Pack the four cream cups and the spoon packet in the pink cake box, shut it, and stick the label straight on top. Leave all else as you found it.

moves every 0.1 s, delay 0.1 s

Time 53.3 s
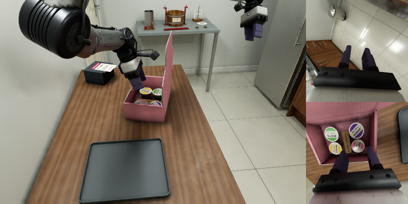C535 R487605428532595496489500401047e452530357 L602575465494578437470558575032e549529553

R500473496500487499500 L467506515496532487500
R500474497500486499500 L468506515497533487500
R500474497500485500500 L468507515497533486500
R500474497500485500500 L468507515496533486500
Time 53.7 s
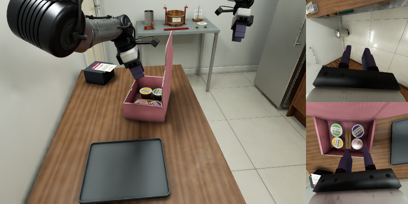C535 R487593427533595502507500400032e452526350 L589578471480577439517564575032e551520563

R500474496500485500500 L468507516496532487500
R499476496500486500500e505493485 L468506516497532487500
R500478497500488500500e506495487 L468506516497532486500
R500482497500490499500 L471506515497530487500
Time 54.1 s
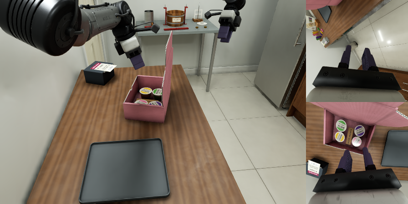C535 R487583425531595509528500404032e453523343 L575580478469579447560560553032e553513569

R499486499500492500500 L475506514497526489500
R500492499500495500500 L484503508498516494500
L494501503
L500500500500501500500
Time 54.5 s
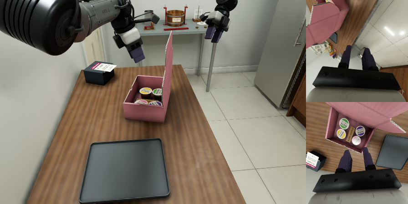C535 R487576425530595513539500408032e454521340 L565582483463582456583550525032e555509572

R500500500
B500500501
B501498509
B504494524
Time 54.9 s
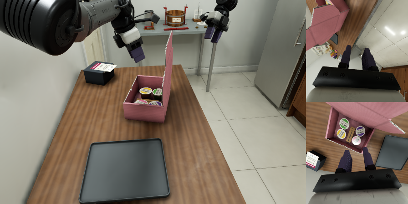C535 R487576424530594513539500408032e454521340 L565582484463582456583550524032e555509572

B506489542
B508484556
B509481566
B509480570
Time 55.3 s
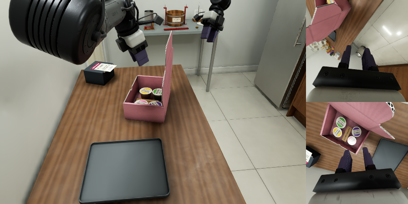C535 R490576416528595517551500414032e466521330 L560583485469582451579551535032e542509572

B507480570
B505482564
B504485553
B503489538
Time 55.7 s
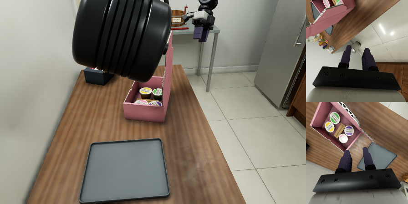C535 R496576404524595522566500425032e490521315 L552583485479582446571551549032e517509567

B501494520
hold
hold
hold
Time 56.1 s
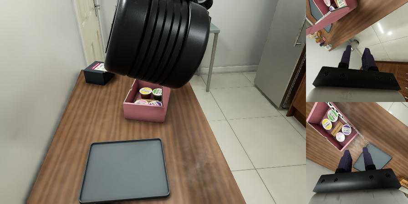C535 R498576401523594523570500429032e499521310 L550583485482582445568550553032e507509564

hold
R500500500500499500500 L498500500499501499500
R503501498500494500500 L491501500496507494500
R506503496500489500500 L483503501493514488500
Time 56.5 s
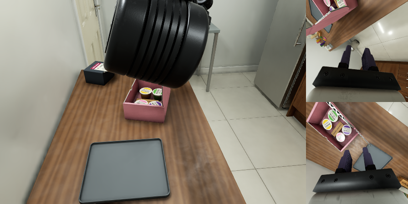C535 R498576401523594523571500430032e499521310 L549582485482581445570550551032e508509564

R509504494500484500500 L477504501491518483500
R509505493500482500500 L475504501490519481500
R510505493500481500500 L473504501490520481500
R509505493500481500500 L474504501490520481500
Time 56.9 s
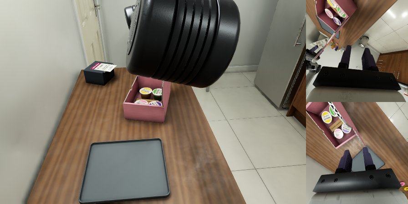C535 R502578399517594528585500448032e506519307 L540584485486577438590536525032e506503567

R510505493500481500500 L474504501490520481500
R509505493500482500500e524494493 L474504501490520482500
R508504494500484500500e523495494 L475504501490519483500
R507504495500487500500 L479503501491516485500
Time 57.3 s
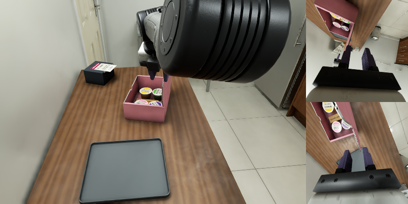C535 R506580396509594531596500472032e515517304 L529586486487571431599512494032e506498571

R504503497500492500500 L487502501495510491500
hold
L500500500500501499500
hold
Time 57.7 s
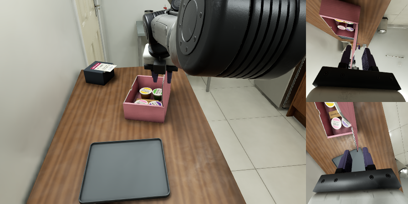C535 R507581395506594532598500482032e519516302 L524587486486568428598500482032e506497571

R500501500 L500501499
R501509504 L499505494
R501519507500501501500 L498510489
R501524509 L497513486
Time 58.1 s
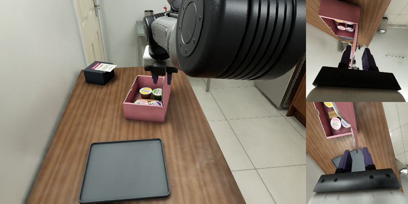C535 R507584396506594532598500481032e520517303 L524588485487568428598500482032e506498571

R501525509 L497514485
R501525509 L497514485
R501523508 L498513487
R501514505 L499508492
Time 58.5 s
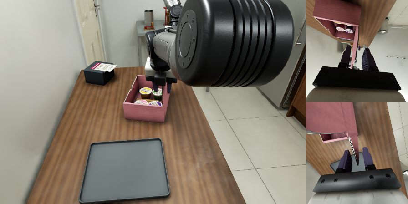C535 R508594399506594532598501481032e520522308 L523594478486568428598500481032e503505565

R501505502
hold
R500500499500500500468 L500500500500500500468
hold
hold
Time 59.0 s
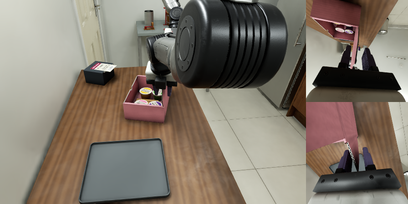C535 R508597400506594532598501481032e520524310 L523595477487568428598500481032e502507563

hold
hold
hold
hold
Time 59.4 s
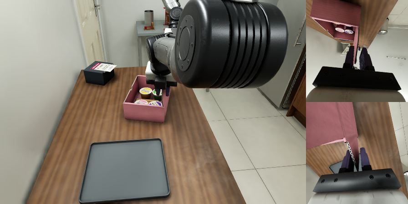C535 R508597400506594532598501481016e520524310 L523595477487568428598500482014e502507563

hold
hold
hold
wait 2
R497500502500510500500 L495500501500490499500
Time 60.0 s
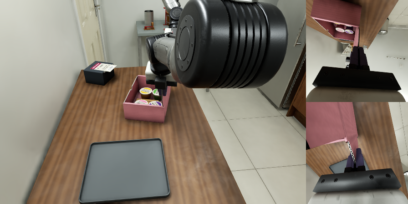C535 R508597400506594532598501481002e520524310 L522595477486568428598500481002e502507563

R493500503500520499500e478503504 L489500501500480499500e473491497
R489500505500525500500 L484500500500474500500
R490500505500526500500 L485500498500473500500
R493500506500527500500 L487500497500473500500
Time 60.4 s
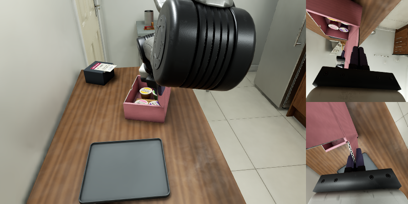C535 R505597401515594530590500456002e513525311 L518595477507568427600500509002e494504563

R492500507500527500500 L485500496500473500500
R493500508500527500500 L486500495500473500500
R493500508500527500500e474506516 L487501493500474500500
R493500509500527500500e476507518 L487501492500474499500
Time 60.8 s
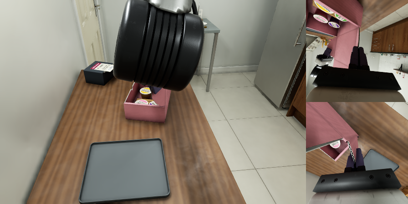C535 R502597404525594522566500425002e500526316 L513595476534568435589499545002e483502558

R494501509500526499500 L487501491500474499500
R494501510500526498500 L487501490499473499500
R494501510500526498500 L488501489499473498500
R495501511500526497500 L489502489499474497500
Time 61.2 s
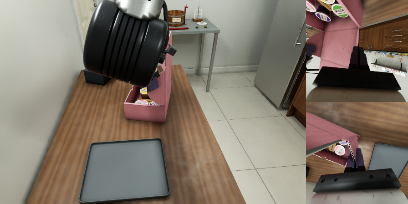C535 R500597407533594511534499406002e490528323 L508595472557567452566499575002e471503549

R495502511501526496500e477504525 L489503488498475496500
R494503511501525494500e479504526 L489504489497475494500
R493504510501524491500e479503528 L489506489496476492500
R491507510501521487500 L487509491495479488500
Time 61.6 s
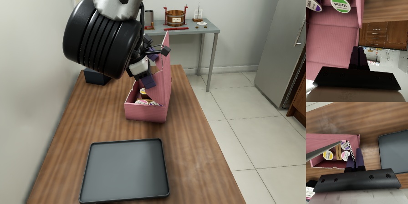C535 R498598411542591498498499400002e480530333 L503597468575561474534498594002e462507536

R489510508500517483500 L486513493494483484500
R486513506499510479500 L485517497494490480500
R485515504497504477500 L485520500495496478500
R487515503496501479500 L488519502496499479500
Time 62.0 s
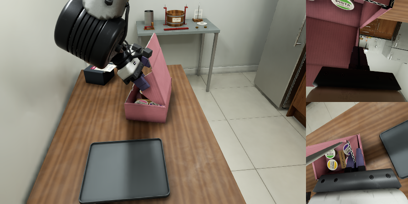C535 R493602414564576487477502403002e472530346 L497602466592537486515501599002e462516520

R490514502497500481500 L491518502497499482500
R493511501498500485500 L494514501497499486500
R496506501499500492500 L497508500499500493500
L499503500500500498500
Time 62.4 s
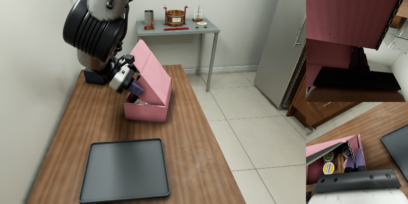C535 R489607415580557483478503403002e471533358 L494608466598512485515503599002e470529503

L499501501
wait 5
R500499501
hold
hold
hold
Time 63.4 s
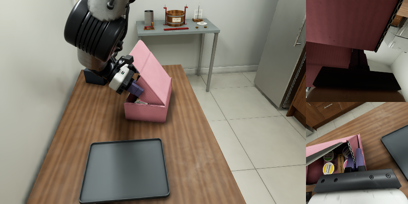C535 R489607415581557483478503403002e471533360 L494609466598511485515503599002e471530501

R499500500500500500518
hold
hold
hold
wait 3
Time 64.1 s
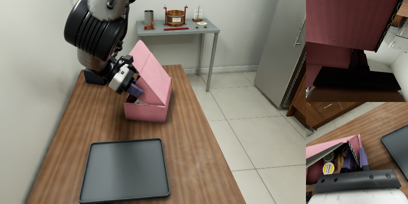C535 R489607415581557483478503403020e471533360 L494609466598511485515503599002e471530501

R500500500
R494496501
R480485504
R465474503497496502540e485489495
R458466496492489506540
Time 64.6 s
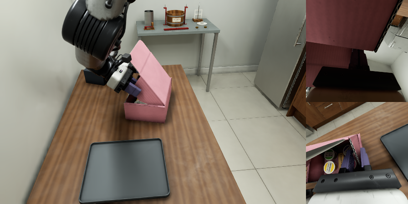C535 R486605416581557483478503403020e469532360 L494609466598511485515503599002e471530501

R462464490486482509540
R470464490483477510540
R481467496482475511540
R492469503481475512537
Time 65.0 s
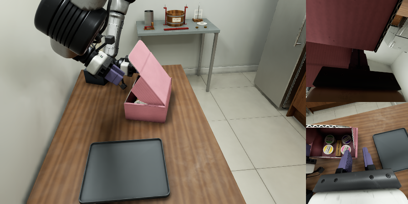C535 R470590414577564491501485401035e462525350 L494609466598511485515503599002e471530501

R501470510480475512500
R508472516481474511500
R513473518481474511500e502500496
R516474521481474511500e502503503
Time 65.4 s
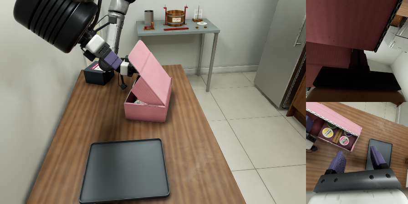C535 R469578417566575498540463416071e461521342 L494609466598511485515502599002e471530501

R521475523480474512500e501505510
R527478525480475512500e501509518
R536484528482476511500
R545491530484478510500
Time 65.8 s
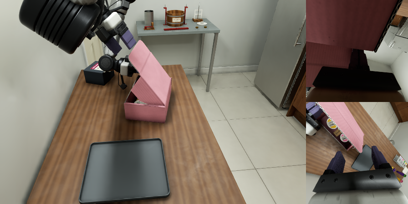C535 R478567426552585498572454448072e461523346 L494609466598511485515503599002e471530501

R546500529486481508500
R537512524490486506500
R519520517493491504500
R497521510
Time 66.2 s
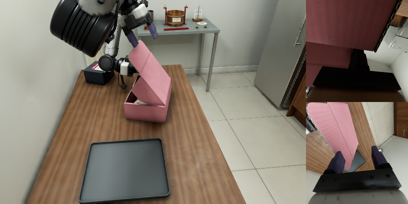C535 R495567438542590494588457479072e466530359 L494609466598511485515502599002e471530501

R481519505e500500504
R477520503
R482525502
R487529502
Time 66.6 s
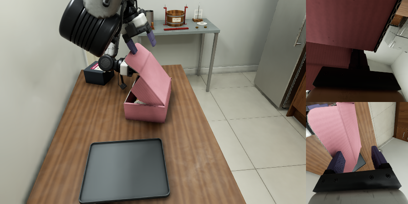C535 R491575441542591492589458483072e467532363 L493609466598511485515502599002e471530501

R494531500
R501531499
R506529498
R510524497
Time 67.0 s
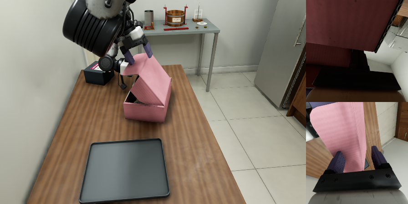C535 R489587441541591492589458483072e469533364 L493609466598511485515503599002e472530501

R508514497
R499500499
R492491500
R493492500
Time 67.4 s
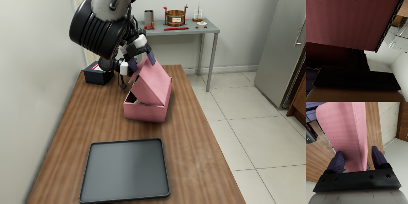C535 R491593441541591492589458483072e471534364 L494609466598511485515503599002e471530501

L500500500
hold
hold
L500500500500500501514
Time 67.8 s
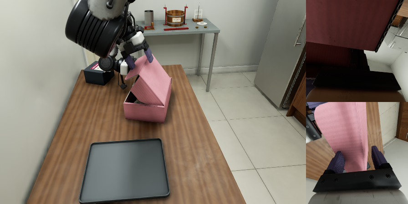C535 R489590441541591492589458483072e470533364 L494609466598511485515503599002e471530501

hold
hold
hold
hold
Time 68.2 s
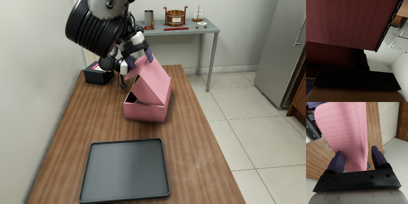C535 R489590441541591492589458483072e470533364 L494609466598512485515503599005e471530502

hold
hold
hold
L495502504501500500540
L482507514502503501540
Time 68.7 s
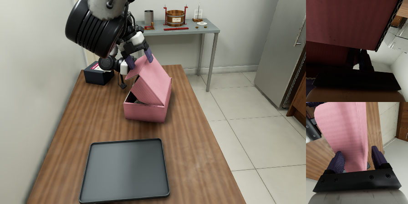C535 R489590441541591492589458483072e470533364 L493609466598512485515503599016e471530502

L479509526505508503540
L492506539510515505540
L511501544514521507500
L530497530515523508500e510475584
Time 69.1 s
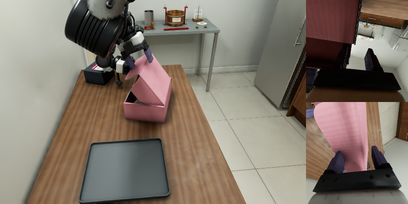C535 R489590441541591492589458483072e470533364 L488611476595517475526496597052e471529507

L541494511514523508500
L551493497514523508500
L556491492516525509500
L559491487517526509500
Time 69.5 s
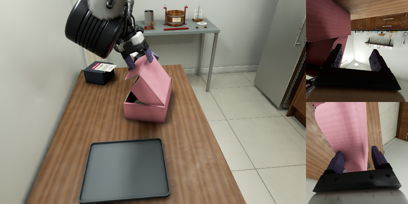C535 R489590441541591492589458483072e470533364 L503610483580535452556482581074e477519538

L558492484517527509500
L549496479516526509500
L538500475516525509500
L526504467515526509500
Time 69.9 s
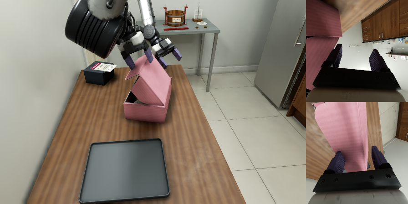C535 R489590441541591492589458483072e470533364 L526607477553558438584475548074e487514551

L518508462516527509500e484524460
L513512458517527509500e493532452
L507515454519527510500e506537450
L503517450519527510500e520539449
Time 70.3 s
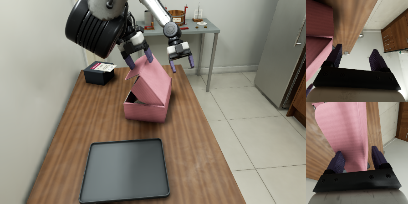C535 R489590441541591492589458483072e470533364 L535610461521577439597479508074e483523537

L500519449518527510500e530538448
L497522454516523509500
L492527462512517507500
L486530472507510504500
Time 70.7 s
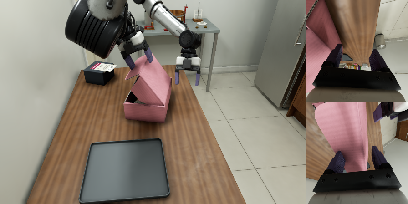C535 R489590441541591492589458483072e470533364 L535618441491591459595495468074e493538516

L483530481503505502500
R500504501 L486523489
R499511501500500502500 L492512496
R500517501501501504500e507504502 L498503500
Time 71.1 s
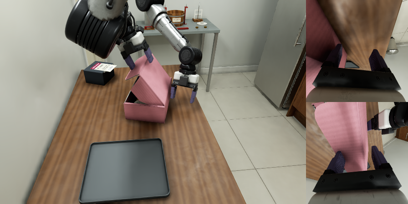C535 R489591441541591492589458483072e470533364 L529629432484593466591501459074e497542504

R502520500501501506500e509505501
R503520500502500508500
R502520500502500509500
R502520500502500509500
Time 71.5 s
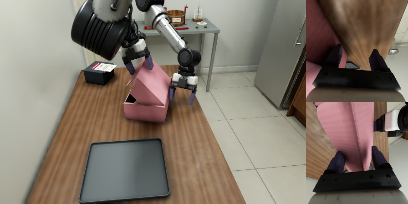C535 R489598441533594494592467482072e472535365 L529630432484593466591501459074e497542504

R503520500501500508500
R504519500501500506500
R506519499500500504500
R506516498500500502497
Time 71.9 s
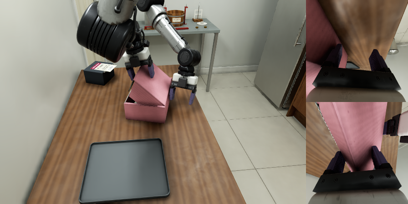C535 R489606441522598496596478481073e475536365 L529630432484593466591501459074e497542504

R505509499500500500496
R503504499
R502502499500500500509
hold
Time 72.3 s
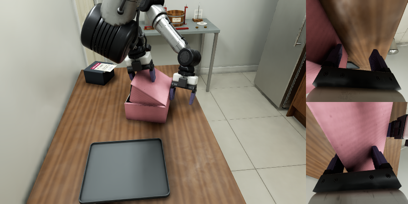C535 R491609441521598496596479481070e477537366 L529630432484593466591501459074e497542504

hold
hold
hold
hold
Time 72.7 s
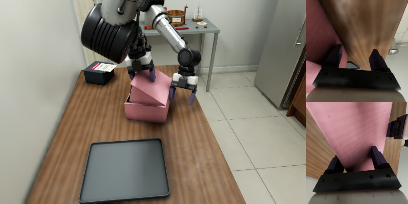C535 R491610441520598496596479481072e477537366 L529630432484593466591501459074e497542504

hold
R501506500499500497500
R501510500498500493500
R499513500498500491500
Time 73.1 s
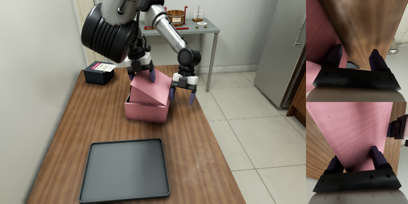C535 R490611441523597495595476481072e477537366 L529630432484593466591501459074e497542504

R498512500499500493500
R496510501500500502500
R494508501502500511500
R493509501503500516500
